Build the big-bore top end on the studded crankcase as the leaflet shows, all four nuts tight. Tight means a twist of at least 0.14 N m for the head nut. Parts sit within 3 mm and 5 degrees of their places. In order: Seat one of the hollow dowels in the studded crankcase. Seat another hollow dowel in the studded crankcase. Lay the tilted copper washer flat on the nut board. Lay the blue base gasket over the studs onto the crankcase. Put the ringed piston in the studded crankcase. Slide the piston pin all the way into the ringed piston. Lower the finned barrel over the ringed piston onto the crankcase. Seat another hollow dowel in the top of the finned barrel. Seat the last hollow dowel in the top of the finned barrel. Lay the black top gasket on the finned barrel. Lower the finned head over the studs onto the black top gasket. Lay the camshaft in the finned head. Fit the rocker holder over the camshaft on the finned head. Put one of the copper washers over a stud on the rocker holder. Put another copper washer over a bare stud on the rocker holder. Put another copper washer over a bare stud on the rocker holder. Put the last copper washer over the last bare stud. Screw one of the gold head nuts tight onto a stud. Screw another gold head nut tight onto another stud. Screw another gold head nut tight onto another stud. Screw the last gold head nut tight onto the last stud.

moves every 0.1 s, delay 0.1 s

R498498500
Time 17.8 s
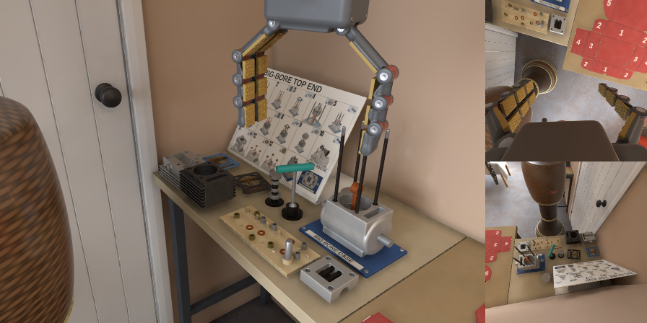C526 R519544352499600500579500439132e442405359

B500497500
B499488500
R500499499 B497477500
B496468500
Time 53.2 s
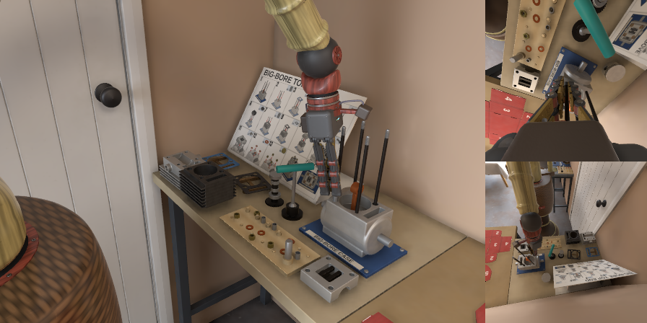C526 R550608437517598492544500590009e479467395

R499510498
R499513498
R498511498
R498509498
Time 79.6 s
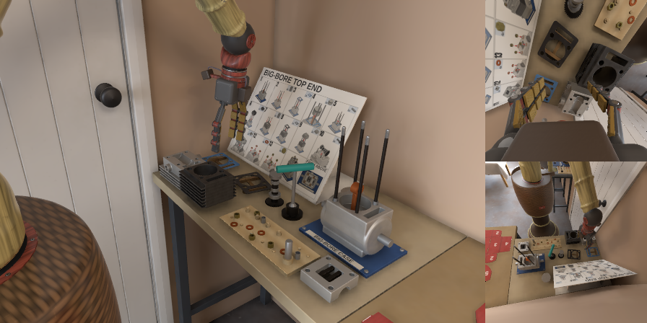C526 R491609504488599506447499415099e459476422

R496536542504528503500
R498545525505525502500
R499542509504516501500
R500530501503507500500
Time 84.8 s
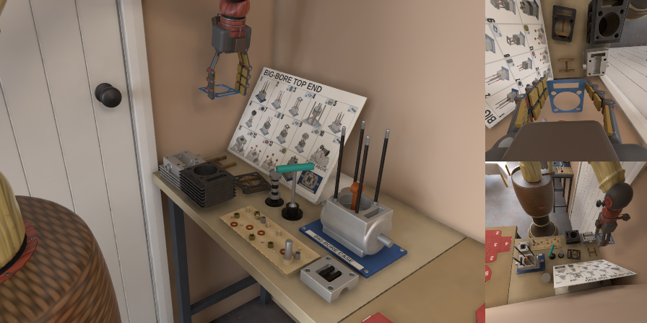C526 R493573517489598518417501444083e455465418

R535469458
R540484451
R542494449
R542497449
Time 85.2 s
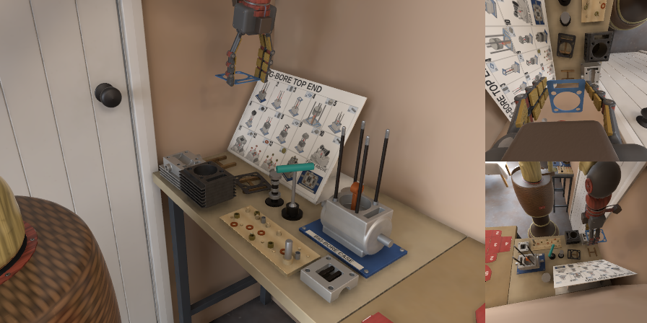C526 R507565500488598518417500444083e459458409

R542499449499499499500
R541499449
R541498449
R542498449
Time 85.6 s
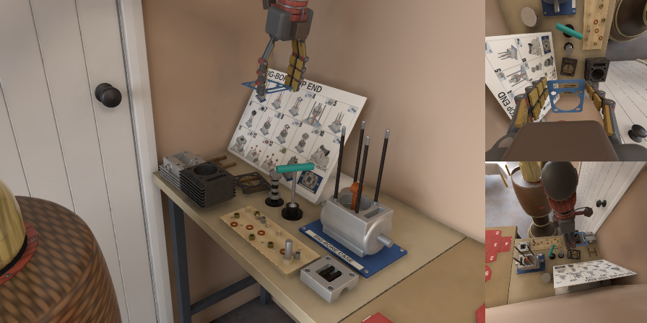C526 R527565476488598517418500443083e468453395

R542499449
R541499449
R541498449499499500500
R541498450
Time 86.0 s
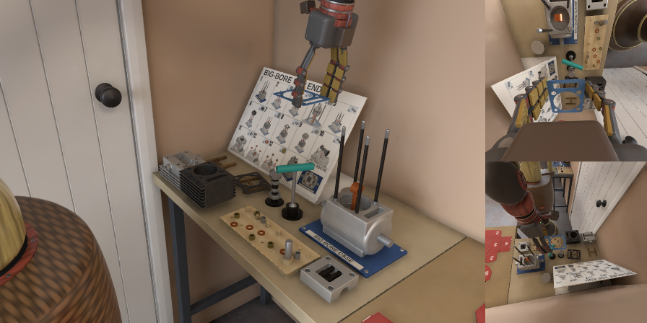C526 R546565454488598517418500442083e476454386

R540498450
R539499451
R537498453
R533500458
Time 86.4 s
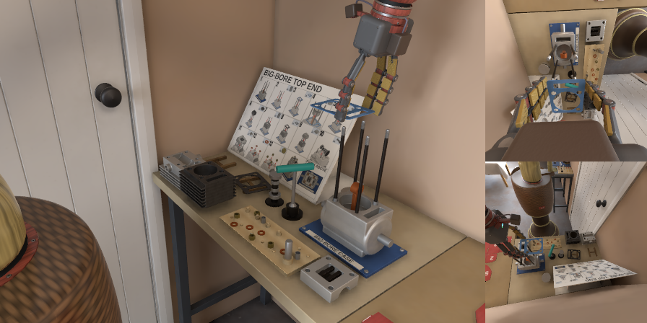C526 R562565435487598517418499442083e483455379

R524504470
R514508482
R504506493
R499501498
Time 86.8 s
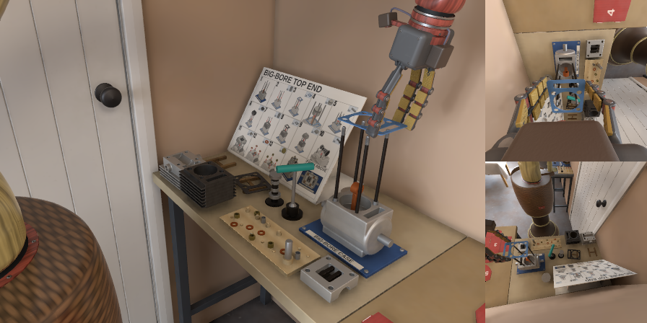C526 R571568423487598517418499442083e489459374

R498498500
hold
hold
hold
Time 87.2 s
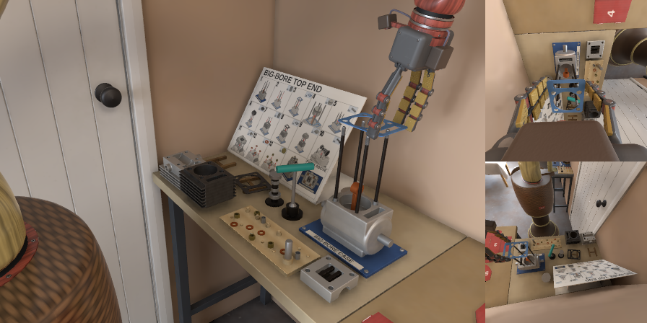C526 R571568424488598517418499442083e490459374

R498498500
R497498501
hold
hold
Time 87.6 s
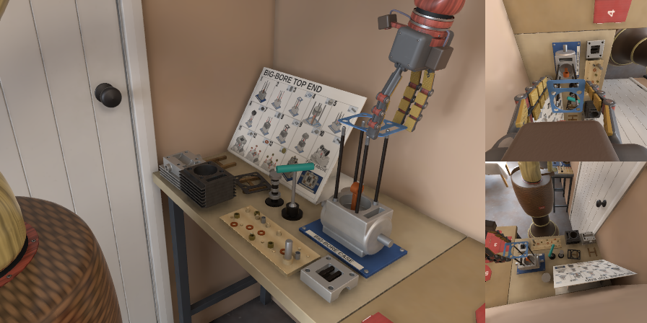C526 R571568424488598517418499442083e490459374

hold
R499505500
R499512500500499500500
R498518500
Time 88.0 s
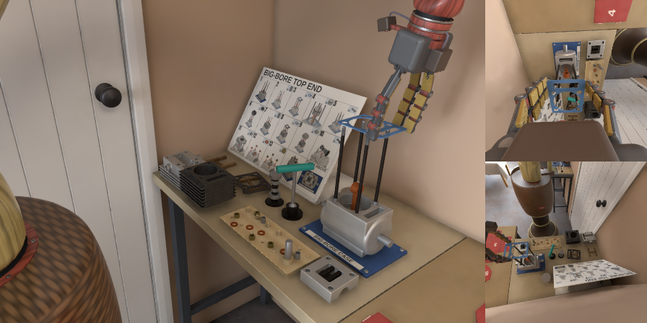C526 R571571424487598516419499442083e491461374

R498521500
R498529499
R498536499
R499542500
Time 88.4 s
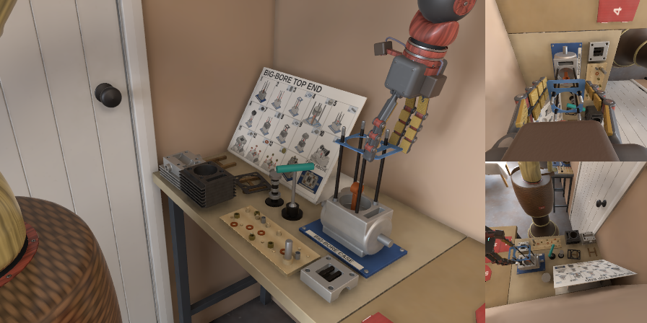C526 R571582424487598516419499441083e493464375

R499542500
R498542500
R498539499
R498531499
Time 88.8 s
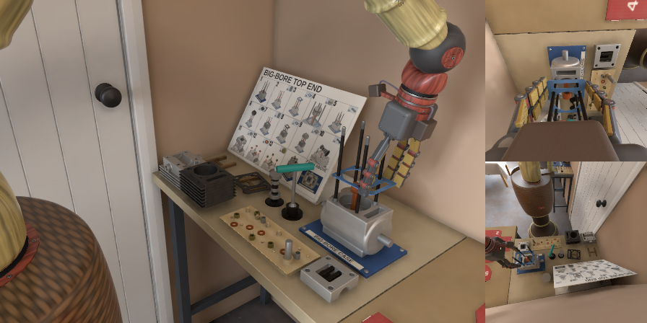C526 R571601424487598516419499441083e498474378

R499522500
R499510500
hold
hold
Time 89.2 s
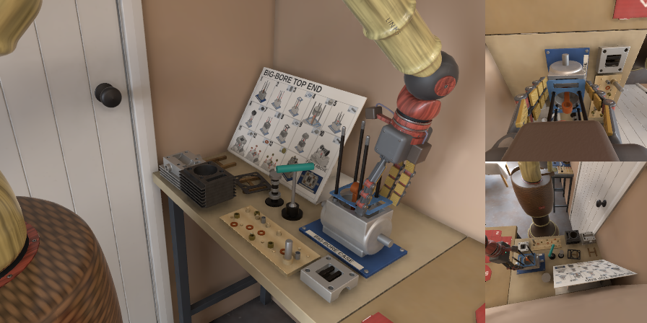C526 R571610424487598516419499442083e501479379

hold
hold
hold
R497497501499500494500
R495496501497500489500
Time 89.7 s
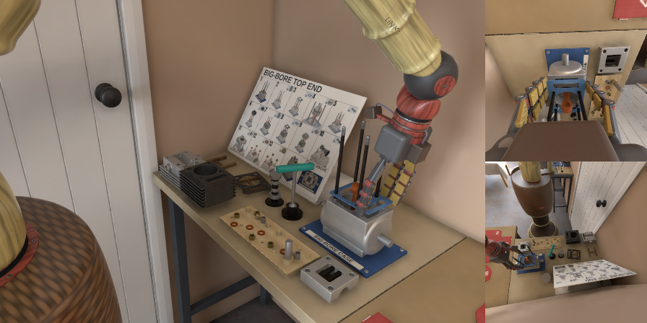C526 R571610424487598516419499442083e501479379

R495496501498500491500
R497499500
hold
R500501499
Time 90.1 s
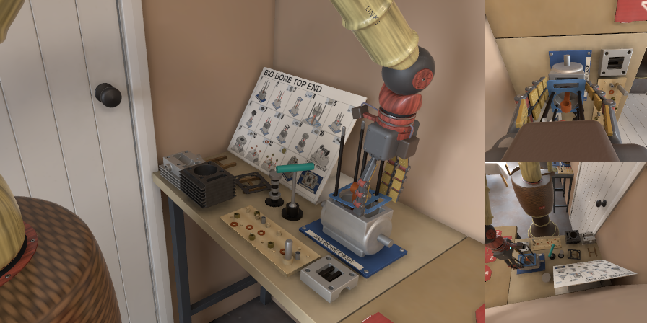C526 R570609424499599514419507442083e496474380

R501499499
R500498499
R499498499
R498498499
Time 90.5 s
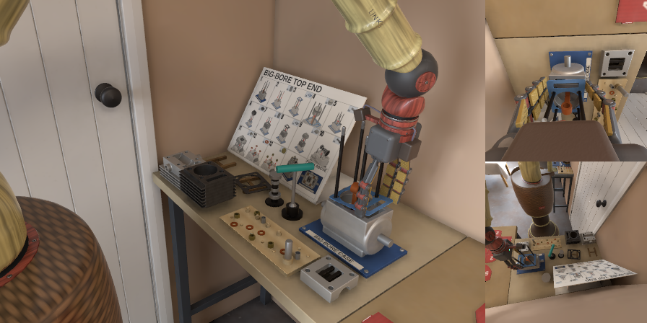C526 R571610424498599514419507441083e497475380

R498499500
R498499502499500500500
R498500501498500501500
R499500500498500503500
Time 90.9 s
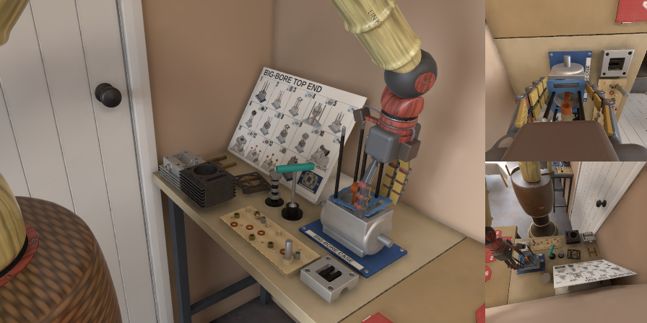C526 R571610424498599514419506441083e497475380

R499501500498501504500
R499501501498501503500
hold
R497499500
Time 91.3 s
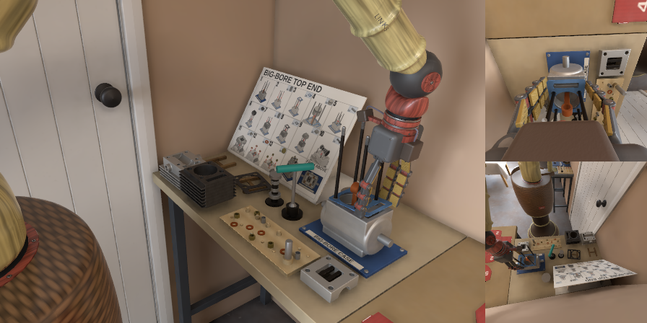C526 R571611424493599510419500442083e499479381

R497499499500500500500
R498499499
R500499499
hold
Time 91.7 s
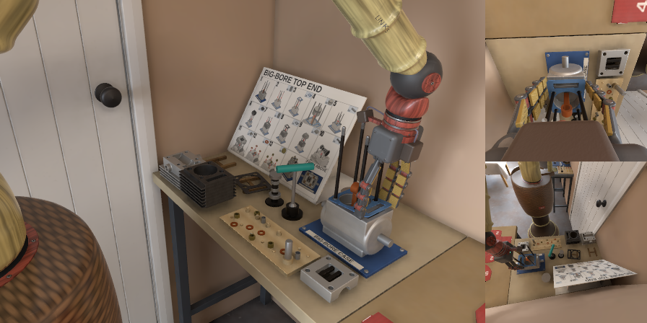C526 R571612424492599510419500442083e499479382

R500498500
R500498501
R499498501
R498498501
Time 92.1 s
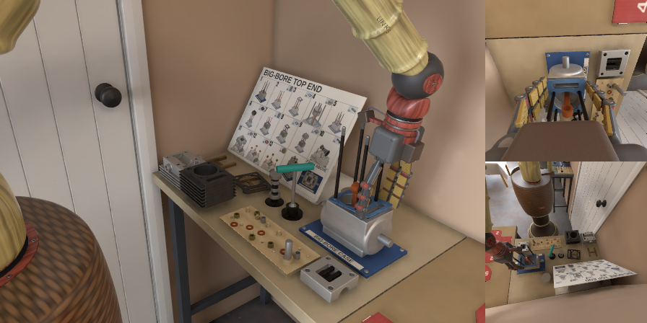C526 R571612424492599510419499441083e500479382

R497498501
R497499500
R498499499
R499499499
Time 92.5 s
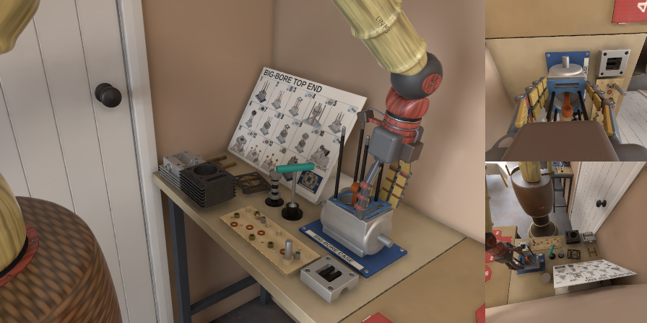C526 R571612424493599510419500441083e499479382

hold
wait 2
R499498500500500500510
hold
hold
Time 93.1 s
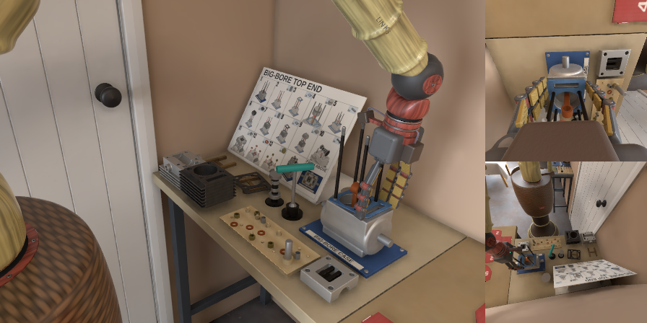C526 R571612424492599510419499441083e500479382

hold
R498498500
hold
hold
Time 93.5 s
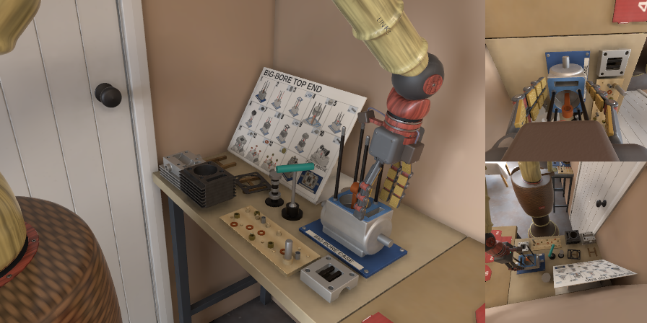C526 R571612424492599510419499441093e500479382

hold
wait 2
R499487500
R499474500
R499458500
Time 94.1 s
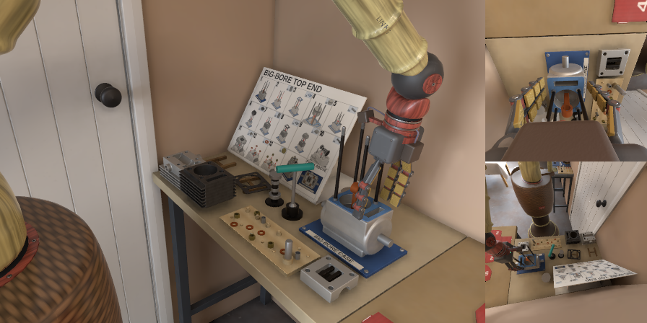C526 R571611424492599510419499441093e499479381

R498448499
R499440499
R498437500499501500485
R498435501
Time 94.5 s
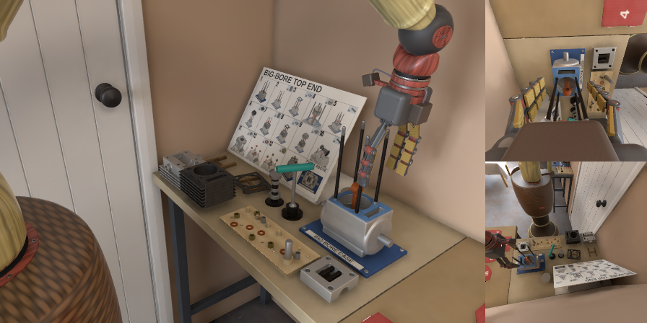C526 R571590424493599510419500441093e493467379

R498439505
R500455524499499500500
R501475545
R501491560498499499500
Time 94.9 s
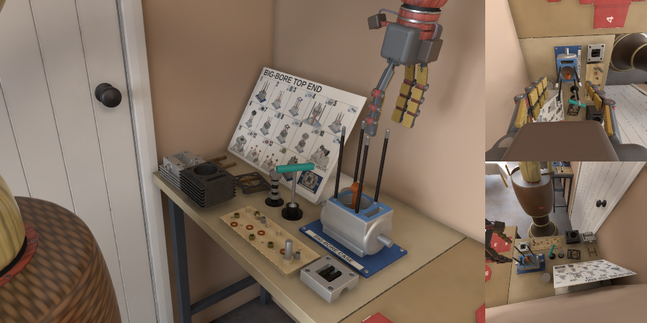C526 R571565428493599509419500442080e487459378

R500499564498499499500
R499506562498499498500
R499515557499499498500
R499531546499499498500
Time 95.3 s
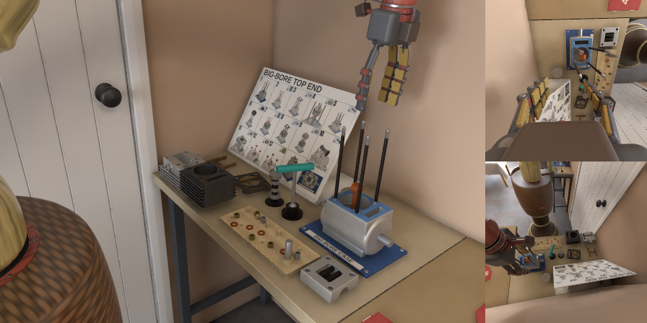C526 R572566458495600505420499441078e492474397

R500546534
R500557520500500498500
R500561507499499497500
R498562500
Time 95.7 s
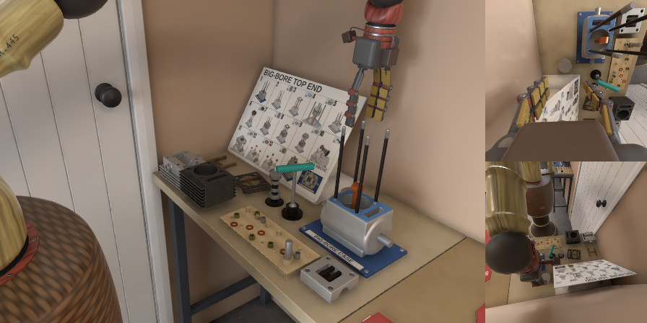C526 R573587471497600503420499440078e495490406

R498562499499499498500
R499559499499500498500
R499554499499500498500
R499541498
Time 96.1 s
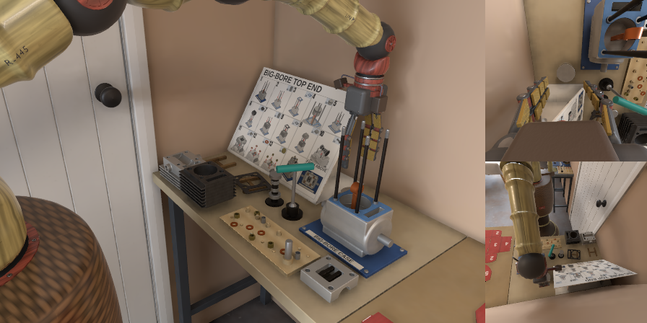C526 R573610472499600500421499439078e497501409

R498529498
R499513498
hold
hold
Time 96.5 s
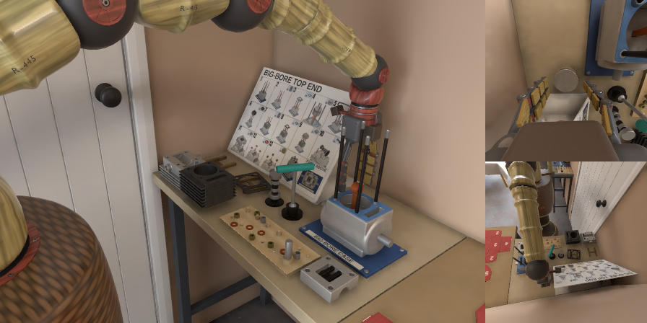C526 R573624471500600500421500439078e499509410

hold
R499505499
R499512499
R499516498
